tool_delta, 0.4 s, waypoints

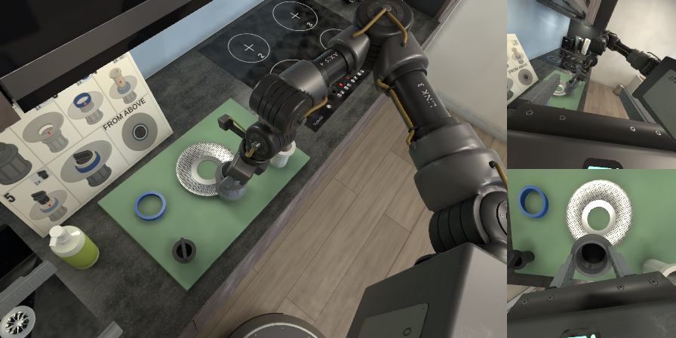R 33 695 391, -29 95 13, 39 -1 92, 59. L -155 427 57, 59 10 80, 80 -17 -57, 110. Camera 1722, 10 86 50, 99 -12 0

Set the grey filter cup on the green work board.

R459449500504500489494 L500500500
